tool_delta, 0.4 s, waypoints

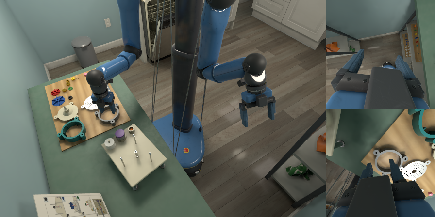R -317 821 665, 0 100 0, -99 0 13, 50. L 344 663 474, 21 88 -42, -97 15 -19, 94. Base. Camera 930, -3 78 63, 100 4 0

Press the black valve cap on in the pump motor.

R365547556500500496497 L500500500 B500500500
